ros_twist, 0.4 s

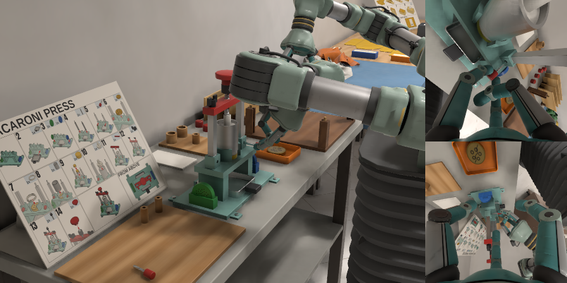R 457 -199 229, 6 44 -90, -69 67 28, 77, tips 0 -47 147, 40 23 146, -40 23 146. L 481 -20 124, 64 -6 -77, 76 -7 64, 24, tips 0 -28 102, 14 -7 150, -13 -8 150. Base. Camera 102 1189 620, 36 -86 -37, -92 -39 0

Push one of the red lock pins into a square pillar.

right_twist: {linear: {x: 0.000, y: 0.000, z: 0.000}, angular: {x: 0.00, y: 0.00, z: 0.00}}
right_gripper: {position: 0.078}
right_thumb: {thumb_x: 0.000, thumb_y: 0.000, thumb_z: 0.000}
right_index: {index_x: 0.000, index_y: 0.000, index_z: 0.000}
right_middle: {middle_x: 0.000, middle_y: 0.000, middle_z: 0.000}
left_twist: {linear: {x: 0.043, y: -0.005, z: 0.002}, angular: {x: 0.00, y: 0.00, z: 0.00}}
left_gripper: {position: 0.008}
left_thumb: {thumb_x: 0.000, thumb_y: 0.000, thumb_z: 0.000}
left_index: {index_x: 0.000, index_y: 0.000, index_z: 0.000}
left_middle: {middle_x: 0.000, middle_y: 0.000, middle_z: 0.000}
cmd_vel: {linear: {x: 0.000, y: 0.000}, angular: {z: 0.000}}
